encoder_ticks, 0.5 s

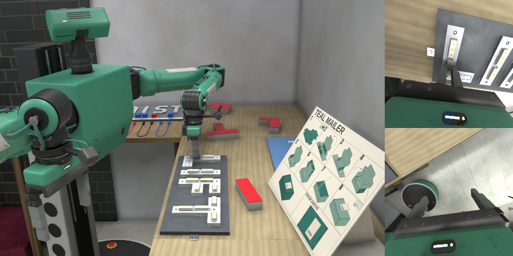R joints -24 87 50 109 97 -116 19, 405 -563 222, 0 0 -100, 0 -100 0, 110. L joints 87 48 -92 135 85 -89 104, 394 166 42, 1 0 -100, 28 -96 0, 11. Torso joints 518. Base. Camera 862 -1034 606, -35 87 -34, 93 35 -4
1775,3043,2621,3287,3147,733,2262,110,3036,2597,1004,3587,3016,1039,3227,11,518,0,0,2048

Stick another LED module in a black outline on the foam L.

1774,3044,2620,3286,3148,734,2262,110,3023,2596,996,3585,2997,1045,3227,7,518,0,0,2048
